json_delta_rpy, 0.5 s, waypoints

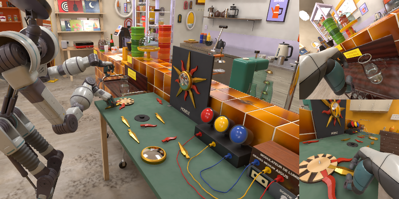R 500 294 5, 43 15 -89, 57 -81 14, 9, tips 25 36 133, 26 76 136, 9 55 82. L 475 715 147, 23 28 -93, -52 -78 -36, 18, tips 24 -31 133, 25 -85 135, 9 -54 93. Base. Camera 572 -1304 707, 12 92 -38, 99 -12 2

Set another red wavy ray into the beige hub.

{"right": {"position": {"x": 0.0, "y": 0.1, "z": -0.3}, "grip": 0.17, "thumb": {"thumb_x": -1.0, "thumb_y": -6.6, "thumb_z": -0.1}, "index": {"index_x": -0.9, "index_y": 9.8, "index_z": -0.7}, "middle": {"middle_x": 0.0, "middle_y": 0.0, "middle_z": 7.3}}, "left": {"position": {"x": 0.1, "y": 0.1, "z": 0.0}, "thumb": {"thumb_x": 0.1, "thumb_y": -0.1, "thumb_z": 0.0}, "index": {"index_x": -0.1, "index_y": 0.3, "index_z": 0.1}, "middle": {"middle_x": 0.0, "middle_y": -0.1, "middle_z": -0.5}}}
